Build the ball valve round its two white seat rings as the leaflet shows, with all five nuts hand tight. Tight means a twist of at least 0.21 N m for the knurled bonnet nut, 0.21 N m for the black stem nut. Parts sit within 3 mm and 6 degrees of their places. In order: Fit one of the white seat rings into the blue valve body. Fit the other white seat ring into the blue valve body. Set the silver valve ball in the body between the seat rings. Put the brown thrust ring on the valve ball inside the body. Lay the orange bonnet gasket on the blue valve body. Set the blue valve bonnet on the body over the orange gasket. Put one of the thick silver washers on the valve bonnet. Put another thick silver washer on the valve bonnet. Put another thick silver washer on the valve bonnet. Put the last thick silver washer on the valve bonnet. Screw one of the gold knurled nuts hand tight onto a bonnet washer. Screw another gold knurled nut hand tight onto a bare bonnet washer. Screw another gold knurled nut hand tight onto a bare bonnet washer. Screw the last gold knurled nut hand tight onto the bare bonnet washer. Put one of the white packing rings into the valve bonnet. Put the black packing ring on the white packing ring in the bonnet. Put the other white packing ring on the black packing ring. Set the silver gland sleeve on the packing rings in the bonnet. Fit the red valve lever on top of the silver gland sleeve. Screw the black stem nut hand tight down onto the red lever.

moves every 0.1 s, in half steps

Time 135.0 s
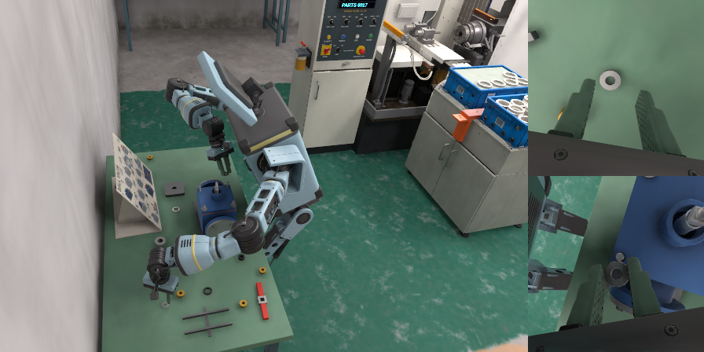C539 R485784595529591471431500428023e421730671 L439832465500600500403500524041e512753478

hold
R504512493
R509526486
R509528484
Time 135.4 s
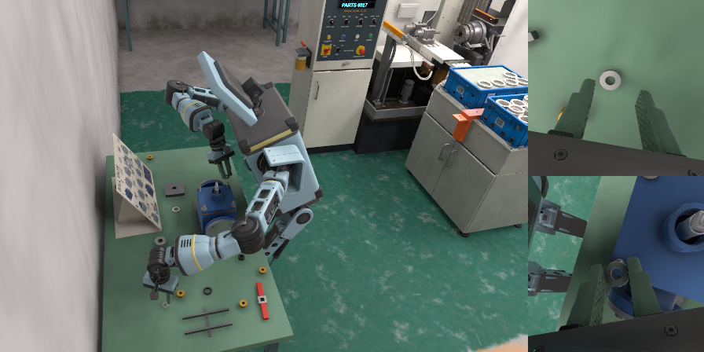C539 R487788593529591472431500428023e421731668 L439832465500600500403500524041e512753478

R508522488
R506514494
hold
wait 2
R500502500
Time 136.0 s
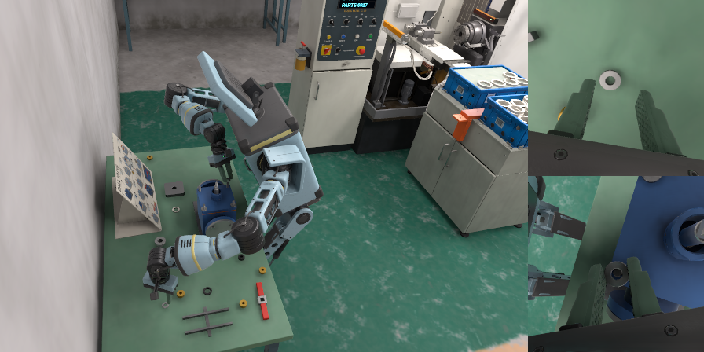C539 R488790592529591472430500428023e421733666 L439832465500600500403500524041e512753478

R500506500
R500510500
R499512502
R499512502
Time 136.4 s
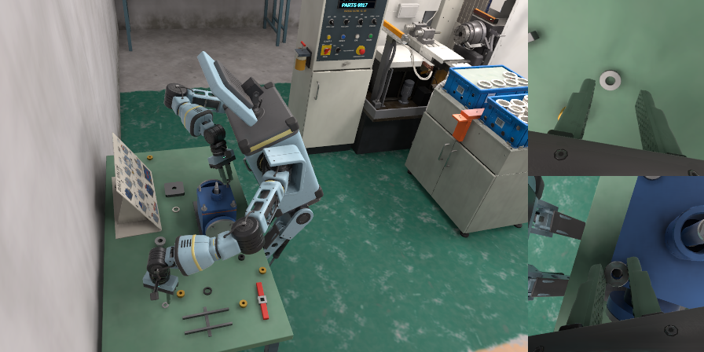C539 R487792592529591472431500428023e421734665 L439832465500600500403500524041e512753478

R500510500
R500510500
R500512500
R500512500e501498498
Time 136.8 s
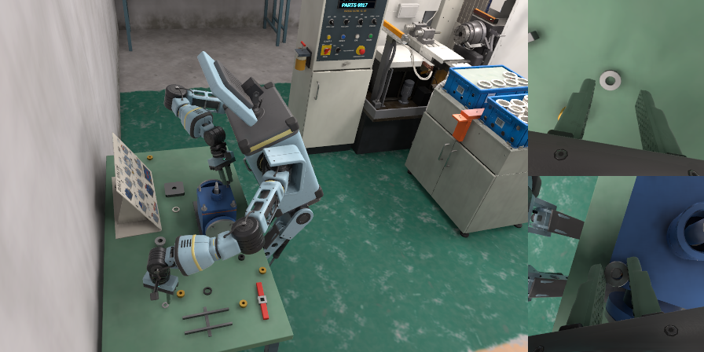C539 R487795592529591471430500428023e421735665 L439832465500600500403500524041e512753478

R502512501
R502510501
R500510500
R498512499
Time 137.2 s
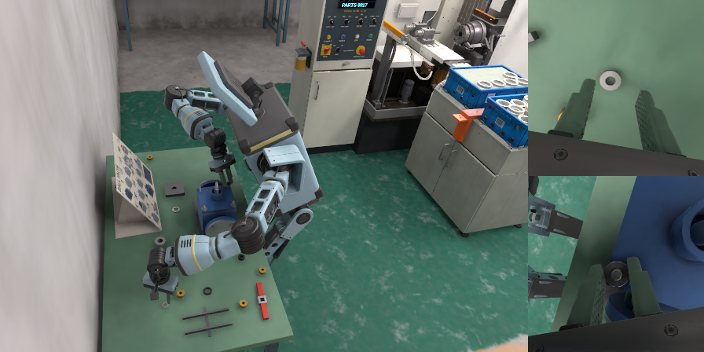C539 R488797592529591472431500428023e421736665 L439832465500600500403500524041e512753478

R500512500
R500510500
R500508500
hold
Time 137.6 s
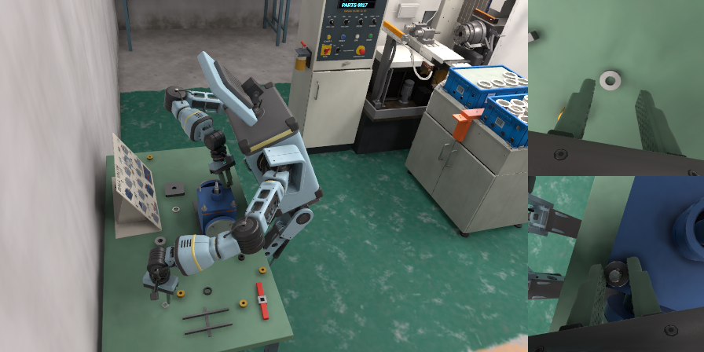C539 R488800592529591472430500428023e421737664 L439832465500600500403500524041e512753478

hold
hold
R499500502502498501511 L506520502
R499496502 L510538501
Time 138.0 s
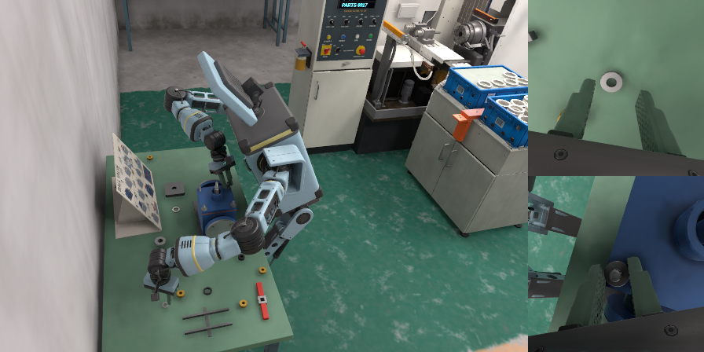C539 R488800592529592473431500428031e421737664 L439835466500600500403500524041e512754478

R499470497500500500500 L508544500
R495442503 L504536499
R479440527 L502520501
R460452553 L500506500498498499460
